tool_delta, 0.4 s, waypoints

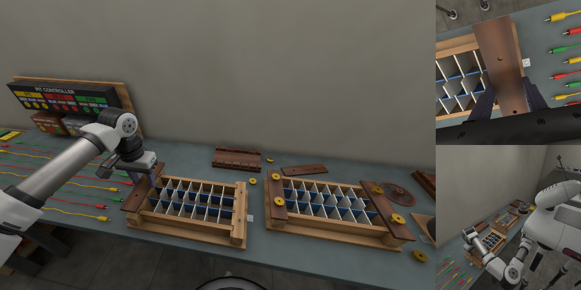R -238 429 341, 0 100 0, -98 0 18, 47. Base. Camera 1409, 0 63 78, 100 0 0

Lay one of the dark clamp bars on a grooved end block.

R500512518500500500490 B500500500
